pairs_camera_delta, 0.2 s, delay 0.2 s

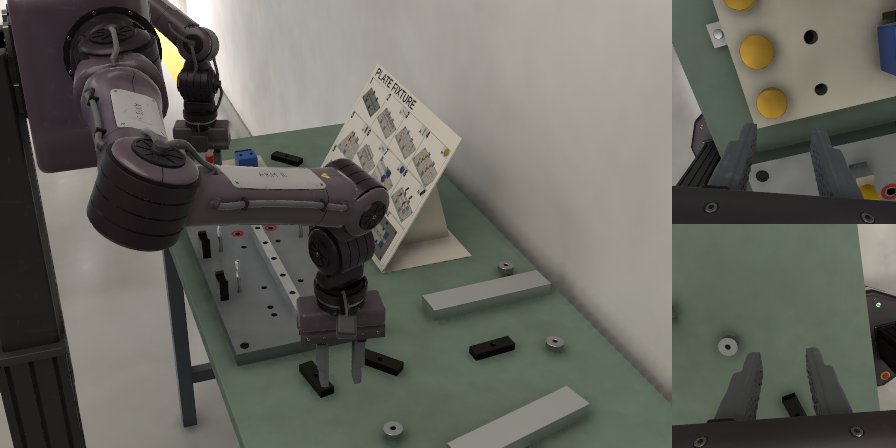R 6 205 1226, 0 86 50, -99 8 -14, 34. L -274 -100 1890, 0 86 51, 100 0 0, 42. Base. Camera 963, 0 -86 -50

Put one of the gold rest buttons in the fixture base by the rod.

R: position x=+0 y=+0 z=+0 | L: position x=-13 y=+3 z=+15 rotation rx=-0.1 ry=+9.2 rz=+5.2 | base forward=+0 left=+0 turn_left=+0.0
